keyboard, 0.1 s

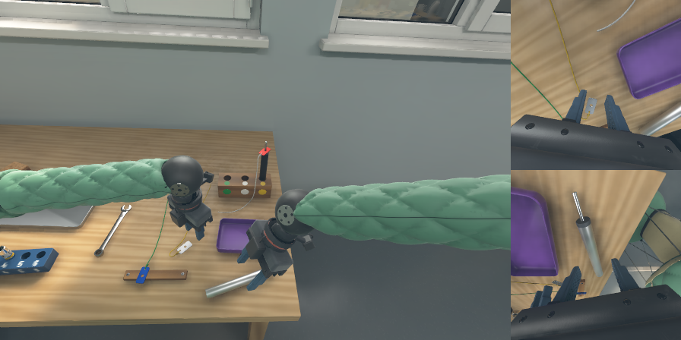R 10 545 240, -43 88 -18, 38 0 -93, 56. L -137 563 358, 0 100 0, 77 0 -63, 34. Camera 605, 3 68 73, 100 -5 0

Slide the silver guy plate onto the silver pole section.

R> f2 L> f1
